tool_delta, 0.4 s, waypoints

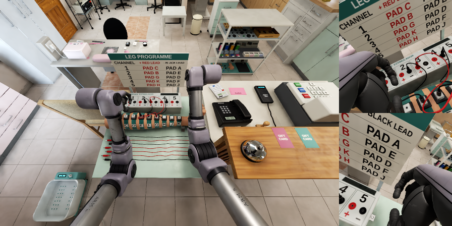R 113 506 454, -20 98 -5, 5 6 100, 8, tips 15 30 108, 22 64 109, 5 43 74, -11 40 66, -27 38 59. L -216 506 333, 21 98 -5, 5 -6 -100, 9, tips 16 -30 109, 22 -63 110, 5 -44 74, -11 -40 66, -27 -38 60. Base. Head 0 60. Camera 1579, 0 87 50, 100 0 0

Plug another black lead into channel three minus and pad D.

R500499501500500500501t500499500i500500500m500500500r500500499l500500500 L500501501499501501501t500501500i500500500m500500500r500500499l500500500 B408529501 E501500
